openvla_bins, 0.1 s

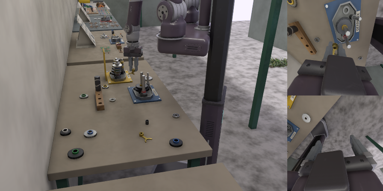R 161 -470 1786, 1 91 42, 33 -40 85, 94. L -55 -149 1436, 1 91 41, 98 8 -19, 19. Base. Camera 648, -1 -90 -43

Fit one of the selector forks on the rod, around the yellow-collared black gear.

128 128 128 128 128 128 255 137 122 135 127 140 133 0 128 128 128
